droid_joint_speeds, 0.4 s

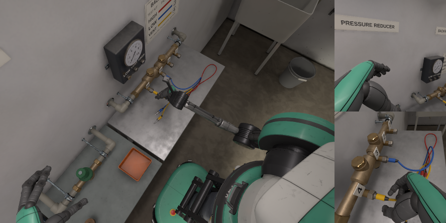R joints 6 15 -8 105 -11 -81 119, 517 -284 134, 63 26 -73, 0 -94 -34, 13, tips 15 27 124, 15 67 125, 6 43 74, -10 40 66, -21 39 59. L joints 15 54 13 121 89 -59 26, 458 224 488, 21 -73 -65, -91 9 -40, 96, tips 15 12 123, 21 -106 124, 4 -106 125, -13 -107 122, -28 -104 102. Torso joints 406. Base. Camera 273 119 990, 17 -37 -91, -83 -55 7

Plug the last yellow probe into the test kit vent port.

[-0.14, 0.05, 0.08, 0.28, 0.06, -0.12, -0.07, 0.86, 0.000, 0.000, 0.000, 0.000, 0.000, 0.000, 0.000, 0.000, 0.000, 0.000, 0.000, 0.000, 0.000, 0.000, 0.000, 0.00, 0.00, 0.00, 0.00, 0.00, 0.00, 0.00, 0.00, 0.000, 0.000, 0.000, 0.000, 0.000, 0.000, 0.000, 0.000, 0.000, 0.000, 0.000, 0.000, 0.000, 0.000, 0.000, 0.000, 0.000, 0.000, 0.000]
